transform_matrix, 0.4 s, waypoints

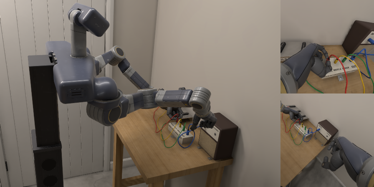R 501 -222 254, -7 20 -98, 94 34 0, 15, tips 18 26 106, 17 68 108, 6 44 74, -10 40 66, -21 39 60. L 633 146 68, 7 -72 -69, -100 -9 -1, 2, tips 20 -34 107, 21 -56 108, 6 -46 63, -10 -43 55, -22 -42 50. Base. Camera -156 -1070 867, 37 84 -41, 93 -37 7
right matrix: -0.336 0.939 -0.075 0.501 0.918 0.344 0.198 -0.222 0.212 -0.002 -0.977 0.254; gripper: 0.015; thumb: 0.018 0.026 0.106; index: 0.017 0.068 0.108; middle: 0.006 0.044 0.074; ring: -0.010 0.040 0.066; little: -0.021 0.039 0.060
left matrix: 0.050 -0.996 0.071 0.633 -0.684 -0.086 -0.724 0.146 0.728 -0.012 -0.686 0.068; gripper: 0.002; thumb: 0.020 -0.034 0.107; index: 0.021 -0.056 0.108; middle: 0.006 -0.046 0.063; ring: -0.010 -0.043 0.055; little: -0.022 -0.042 0.050
base: 0.000 0.000 0.000

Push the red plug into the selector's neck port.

right matrix: -0.336 0.939 -0.075 0.501 0.918 0.344 0.199 -0.222 0.213 -0.002 -0.977 0.254; thumb: 0.017 0.026 0.106; index: 0.017 0.068 0.107
left matrix: 0.051 -0.996 0.071 0.633 -0.685 -0.087 -0.724 0.147 0.727 -0.011 -0.687 0.059; gripper: 0.000; thumb: 0.022 -0.050 0.097; index: 0.022 -0.042 0.098; middle: 0.006 -0.045 0.062; ring: -0.010 -0.044 0.055; little: -0.021 -0.041 0.051
